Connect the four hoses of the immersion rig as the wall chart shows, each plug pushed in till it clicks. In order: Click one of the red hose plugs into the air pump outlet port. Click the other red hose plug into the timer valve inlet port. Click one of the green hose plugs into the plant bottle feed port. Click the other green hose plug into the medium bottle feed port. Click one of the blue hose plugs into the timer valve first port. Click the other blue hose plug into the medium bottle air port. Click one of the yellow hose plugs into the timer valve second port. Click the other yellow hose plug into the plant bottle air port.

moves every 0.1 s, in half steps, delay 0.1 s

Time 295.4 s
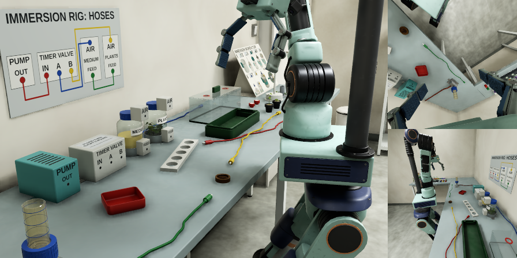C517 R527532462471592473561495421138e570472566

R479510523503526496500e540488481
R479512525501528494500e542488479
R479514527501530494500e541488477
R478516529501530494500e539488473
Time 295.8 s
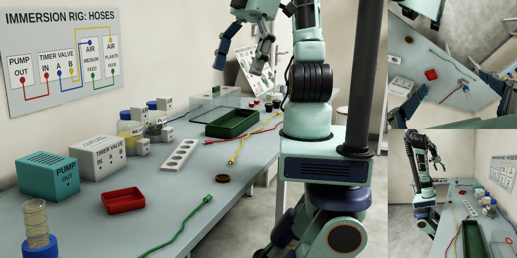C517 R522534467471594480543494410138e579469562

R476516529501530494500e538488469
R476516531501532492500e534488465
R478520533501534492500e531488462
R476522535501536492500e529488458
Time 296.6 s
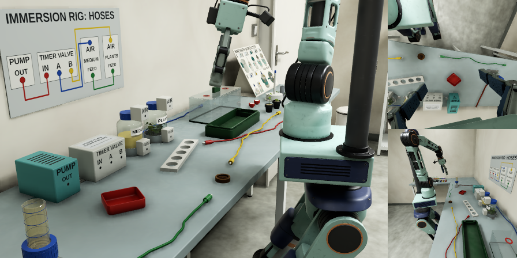C517 R512543482477597495491493401138e592464545

R475528543499540490500e504490451
R477528543496540488500e498492454
R480528547496542488500e494492456
R480528549496544488500e489492459
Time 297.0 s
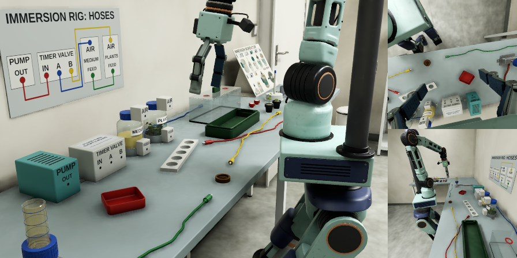C517 R507549491485599498460493408138e593462535

R482530549495544489500e485492462
R482530551495544489500e479494464
R485530552495544489500e476496469
R485530552493544491500e472496473
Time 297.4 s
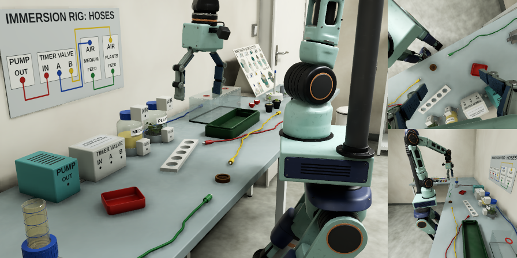C517 R503556502494600498432494427138e589461526

R485530554493544491500e471496480
R485528556493542493500e468498484
R483526559491544493500e468498490
R484524563491544495500e467498496
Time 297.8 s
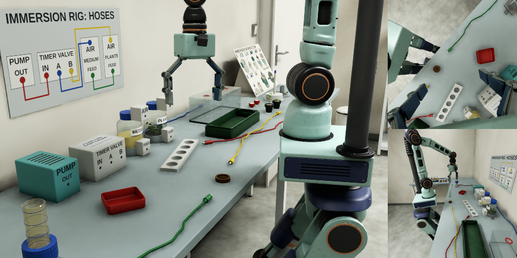C517 R499562514499600492411496454138e583460521

R484522567492544497500e470500500
R485522571492544499500e470500504
R487520574492542499500e471502510
R490520576494540501500
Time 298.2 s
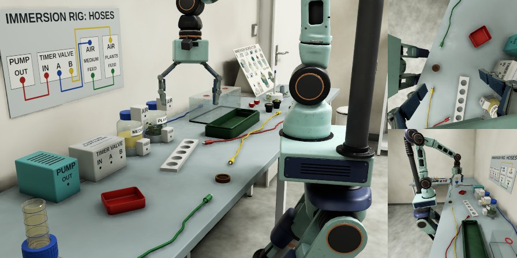C517 R496567529498599485401496487138e575460521

R492520576494542501500
R496518575494542501500
R500518577494540501500
R505516574494538503500
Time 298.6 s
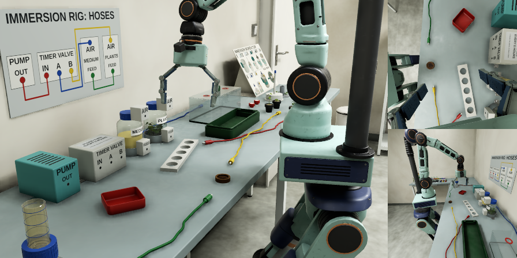C517 R494571546493598481402496519138e569460525

R509516571494536503500e491502527
R513516571494536503500e494504533
R516518579492540503500
R518516574492536503500
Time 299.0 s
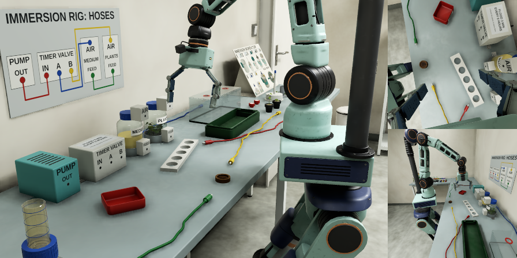C517 R495574559487597479409496541138e567461530

R518514564494532503500
R520512560496530502500e503504526
R522512558496530502500e508504527
R523512554496528502500
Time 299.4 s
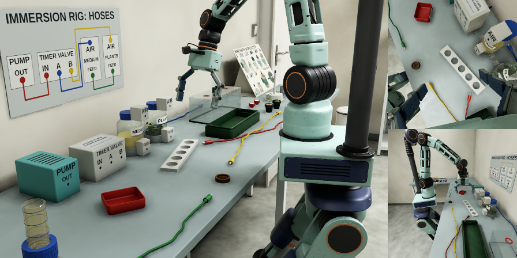C517 R500578576478595479425498566138e566462537

R522510548496524502500
R522508544496522502500
R523508539496522502500e510504519
R523510535498520502500e512504519
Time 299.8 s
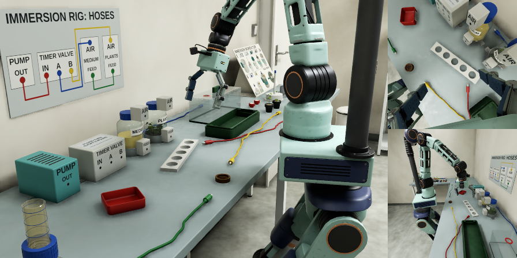C517 R504580585473594480437499577138e567463542

R520508532498516500500e508502515
R515506526498514500500e506502513
R515504524498514502500
R512504519498512502500
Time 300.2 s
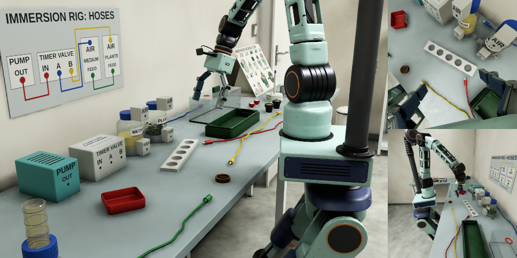C517 R509582593469593482449500586138e569464546

R510504513500508500500
R507502511500504500500
R505500507500502500500
R502500504500502500500
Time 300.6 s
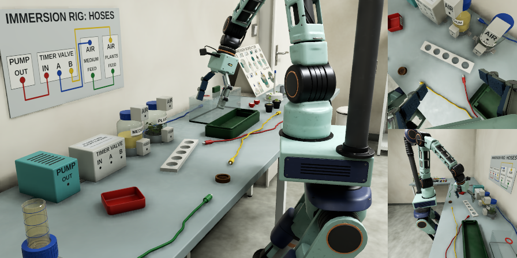C517 R511582596467593483453500588138e569464547

hold
hold
R505516509500502500478
R511534521498504502460
R516554532498506502460
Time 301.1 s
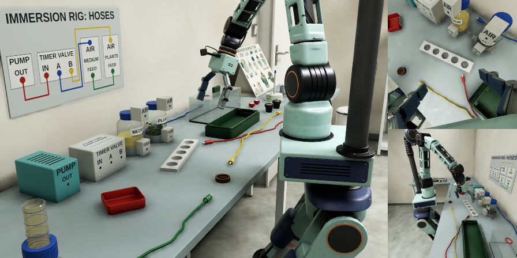C517 R511583596467593483454500589138e569464548

R521564540499508504460
R521566540499510504460
R521560538500510502460
R516546528500506502460
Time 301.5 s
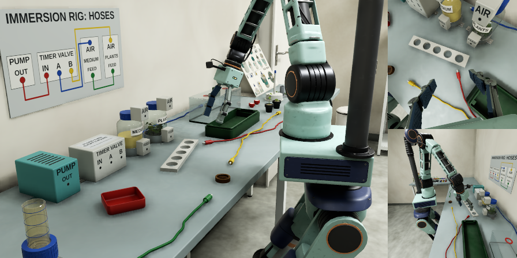C517 R515596604464592483460501592089e569469561

R509528519500504502460
R505514509500502500466
hold
hold
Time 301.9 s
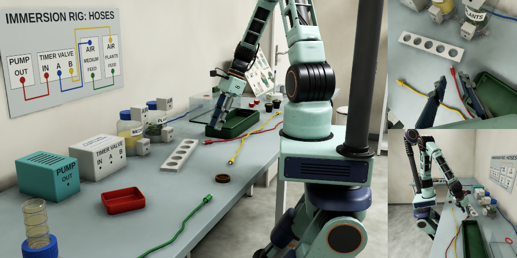C517 R517603609462591484463501593031e569473568

hold
R489516495
R479532493
R473542491
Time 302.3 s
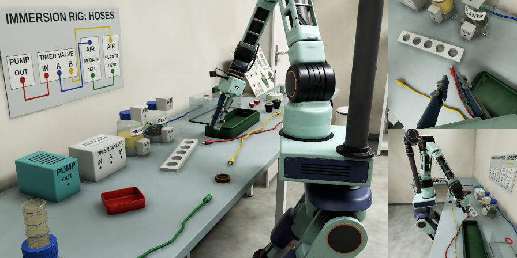C517 R517604609462591485463500593026e569474568

R475544491502498500500
R483542494
R492536497
R498528500
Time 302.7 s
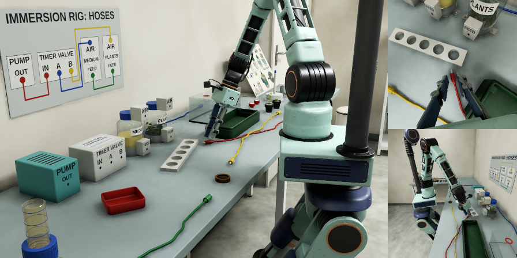C517 R512614607463591484462500592026e566478575

R500522500
R500512500
hold
hold
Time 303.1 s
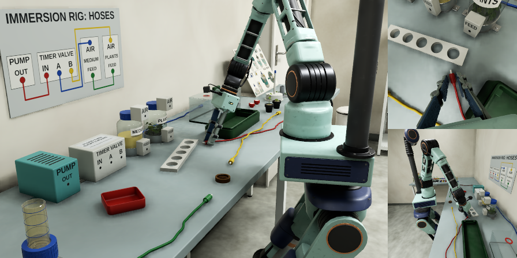C517 R511618607462591484462500592026e566480577

R502506502
R504502503500500500474
hold
hold
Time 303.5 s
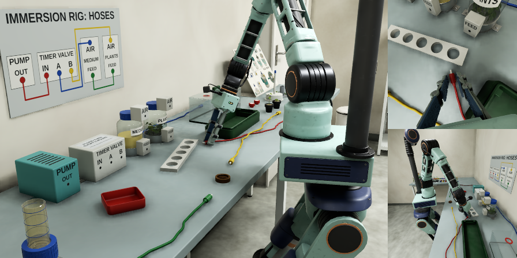C517 R511618607463591484462501592024e566481577

hold
hold
hold
R500496500
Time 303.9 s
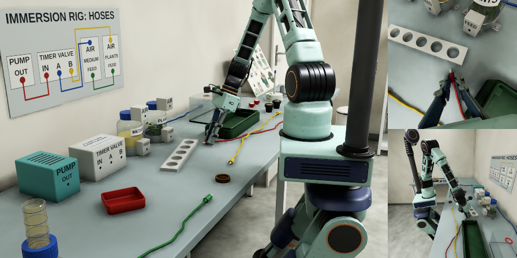C517 R512618607463591484462501592014e566481578

R500478498
R495458493
R474454471500500500500
R449460448
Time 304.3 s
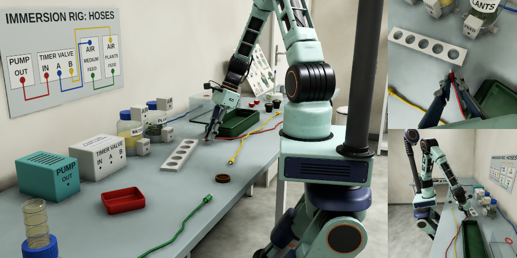C517 R512613606462591484462500592013e566478574

R433472432
R428484425
R426488423
R428488425
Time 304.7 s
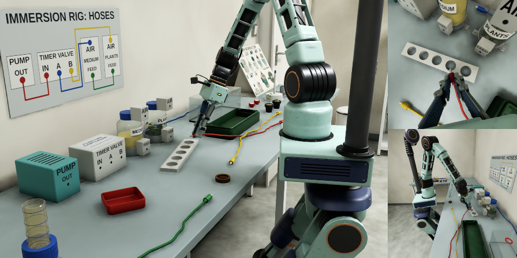C517 R499607593463592485462500592013e561473564

R428488423498500502500
R428488425498502502500
R428488423500506502500
R429490418500510502500
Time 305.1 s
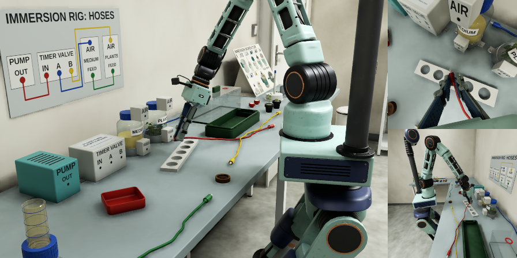C517 R483604576462591484462501593013e555471557

R435492418500514502500
R435494418500518500500
R437494415498524500500
R439496415498528502500
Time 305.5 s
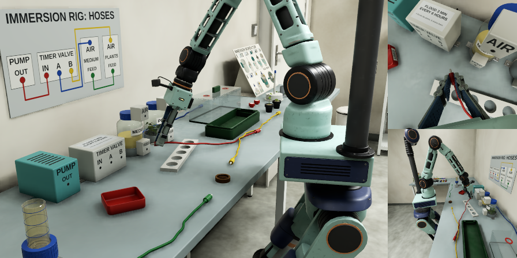C517 R468603558461591489472500596013e547469548

R443498417500530502500
R447500420500530500500e462504420
R452500422500530500500e465508418
R452500424498530502500e468510409
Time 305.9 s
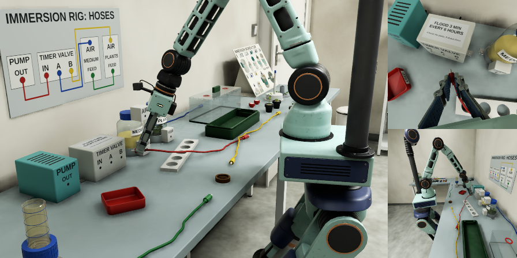C517 R457602542459591496491500600013e539470532

R452500422498532500500e471516401
R449500418500534500500e472524395
R449500414500536500500e476530390
R448500406500536502500e481538385
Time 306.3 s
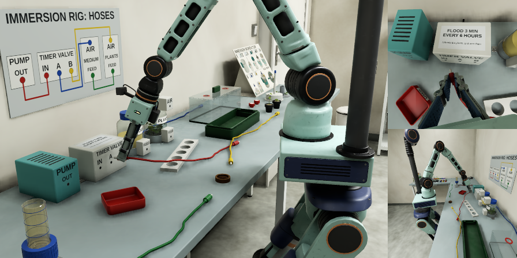C517 R446603524460592507517500598013e532473511

R449498404500534502500e486546389
R453494403500530502500e491548398
R457494405498524502500e493546416
R464498408498514502500
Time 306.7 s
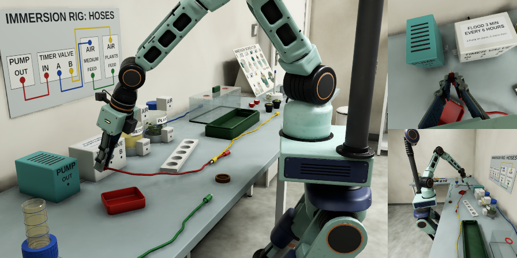C517 R435602503463591517541499591013e528482488

R468508423
R469526462
R471540496498500500500
R477538511
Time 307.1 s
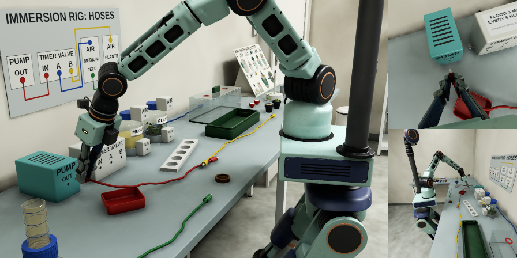C517 R427604488464591520547500588013e525491477

R485528510
R492514503
hold
hold
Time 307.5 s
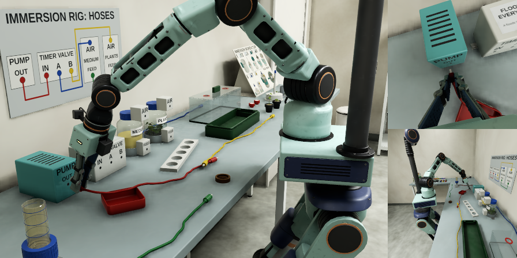C517 R424610490464591519547500588013e520496478

R497500508
R492500517
R490500515
R489498509
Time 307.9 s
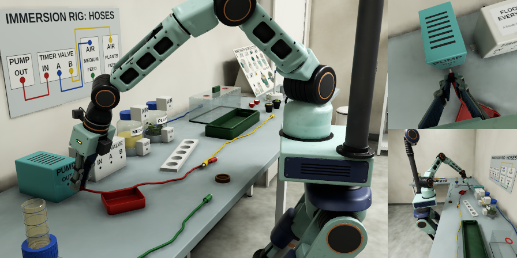C517 R423610491464591519547501588013e520496479

R489500507502502500500
R487500508
R485498508500500502500
R485498508
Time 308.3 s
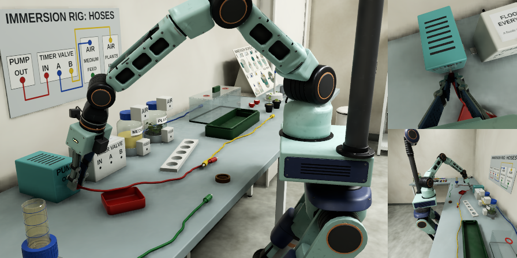C517 R420610493464591520548500588013e518497480

R487498508501500504500
hold
hold
R494498503503500506500
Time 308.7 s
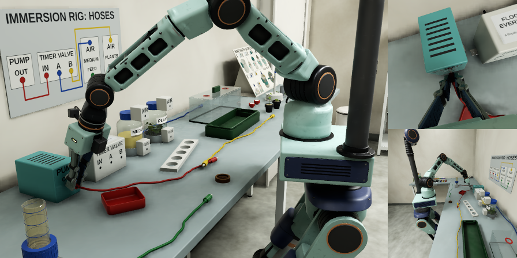C517 R419610494464591519548500588013e517497480

R496500502505500507500
R498500500505500507500
R498500500503500508500
R487498508503500508500
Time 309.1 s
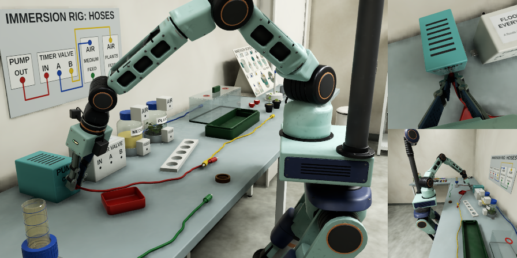C517 R420611494461590521548500588013e519498477

R474496515505500505500
R460494521505500507500
R453494526503498510500
R460494521503498510500
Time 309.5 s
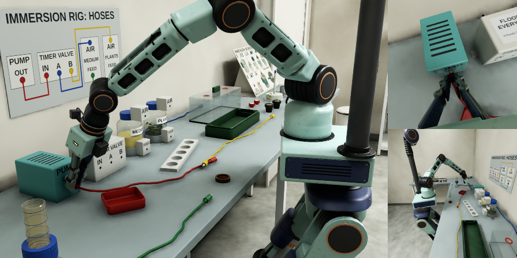C517 R418611494460588524548499588014e518499476

R464494519
R477498513501500508500
R491498505499500506500
R500500502498500502500
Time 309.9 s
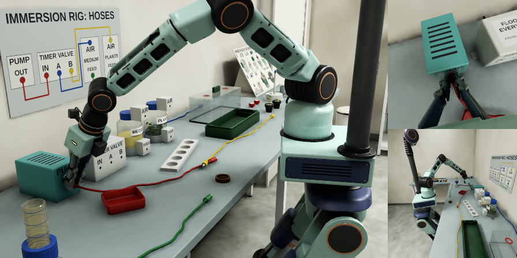C517 R418611494459588523547499588013e518499477

R506502497500500500500
R508502497
hold
hold
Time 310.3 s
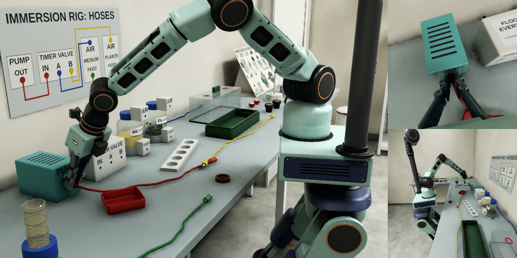C517 R418611494459588522547500588013e519498477

hold
hold
R508502497499500496513
hold
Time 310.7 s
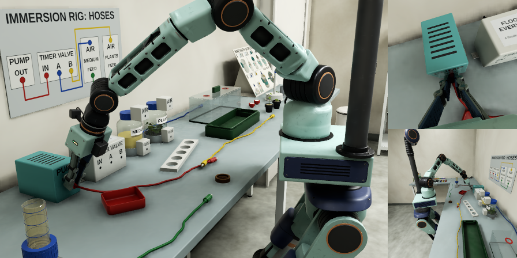C517 R418611494458588522547500588013e519498477

hold
hold
R506488497
R513470492
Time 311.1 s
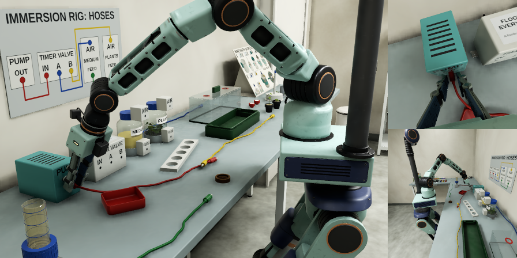C517 R419611494460589522547499588026e519498477

R529452492500504500500
R546440500498510500500
R564444514498520498500
R579456534497530494500
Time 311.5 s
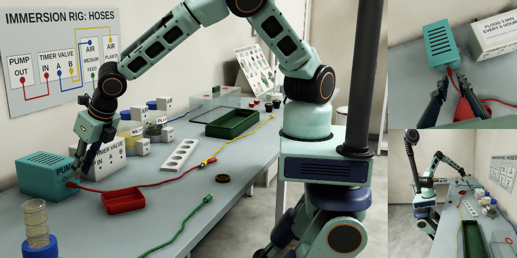C517 R427600493461589523552500586026e526491477

R587470547497534492500
R588476555497536494500
R586482559495538495500
R583490562495538495500
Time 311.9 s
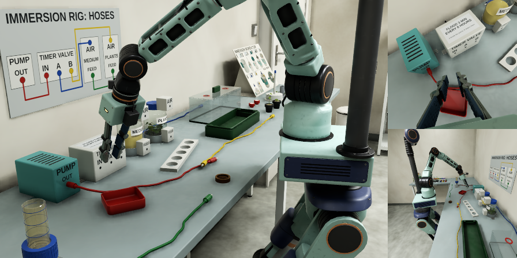C517 R445593504471591529571500570026e538482477

R579496566495538495500
R578502571495536495500
R576506571495536495500
R576508575496538497500
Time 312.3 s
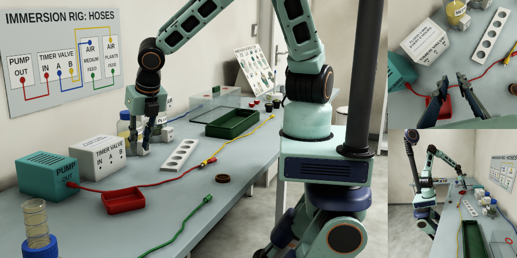C517 R463592518482593532588501548026e545476482

R574510573496536497500e510490515
R574510575496536497500e504490516
R572512573496536497500
R572512575494536499500
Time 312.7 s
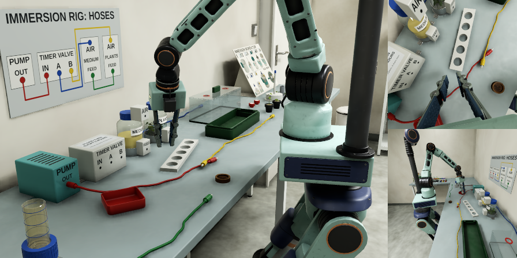C517 R479594535493595532598501522026e547473486

R572514575494536499500
R574516573494536499500
R572522573496536499500
R570526572496536499500
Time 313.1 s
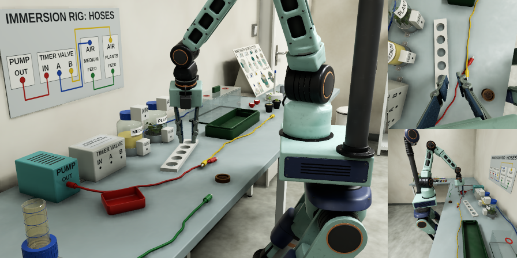C517 R495598551501596527600500494026e546470494

R567528568496536501500
R563530565496534501500
R553528554496526501500
R537522540498520500500
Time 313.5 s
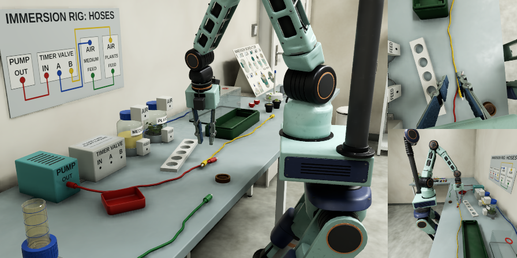C517 R509604566507597523595500469026e540470502

R523512521498512500500
R507504509
hold
hold
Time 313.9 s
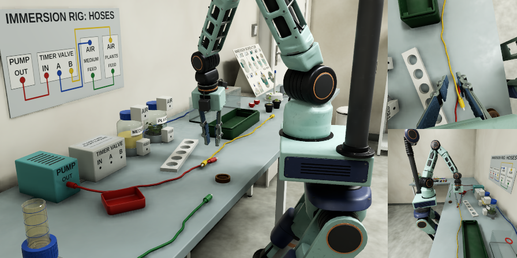C517 R513606570509598520592500462026e537471507

hold
R504510512
R507522523500498500500
R510534529500496500500
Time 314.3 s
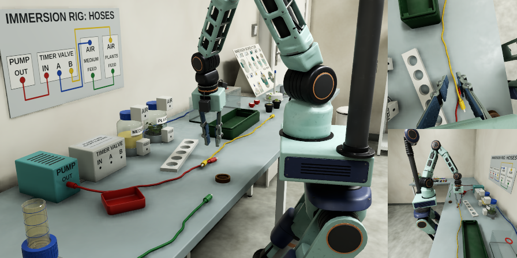C517 R514608572509597521593500462026e536471508

R510536529500496500500
R507534519
R501528508500498502500
R500524502
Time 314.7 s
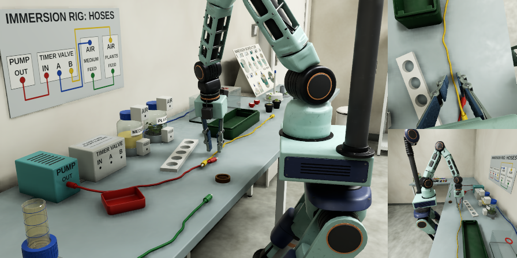C517 R515615577508598520593499464026e529474516

R500520500
R500512500
hold
hold
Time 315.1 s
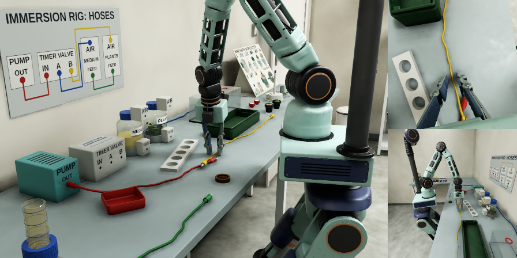C517 R515618577508598521593500465026e527476518

R500506498502500500490
R500506498502500500490
R500506500500500500490
R496506501500500500490
R496504502500500500492
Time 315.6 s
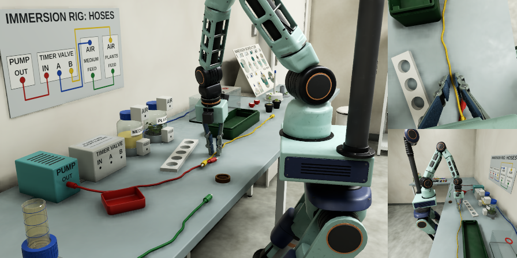C517 R516618577508597521594500465016e526476518

R498504500500500500488
hold
hold
hold
